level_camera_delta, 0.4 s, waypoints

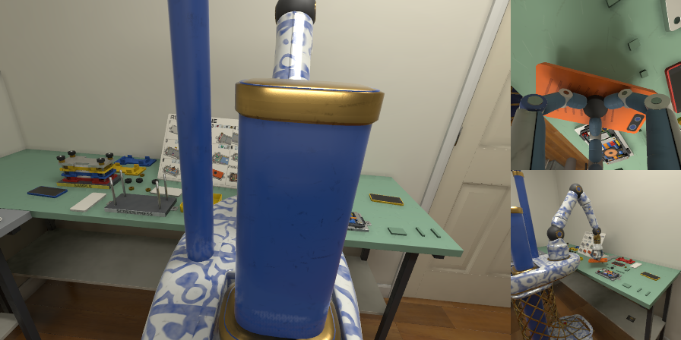R 146 435 815, 0 100 0, 90 0 44, 28, tips 0 -22 132, 19 10 132, -19 10 132. Base. Camera 504, 2 40 92, 100 -5 0

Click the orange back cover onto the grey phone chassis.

R543494489499424500485t500506497i491495494m510495494 B500500500
